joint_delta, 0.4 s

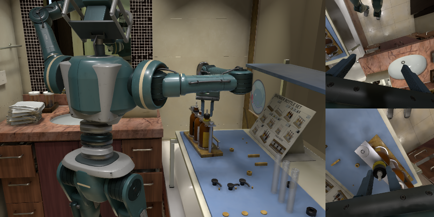R joints 94 64 -95 106 -88 89 -147, 439 -310 1062, 0 0 -100, -17 99 0, 30. L joints -16 142 54 89 143 -109 42, 345 232 1414, 0 0 -100, 0 100 0, 110. Torso joints 492. Base. Camera -816 -667 1462, 87 41 -28, 43 -90 0

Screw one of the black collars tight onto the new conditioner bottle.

R481504512501491494957491 L498503500496500500499500
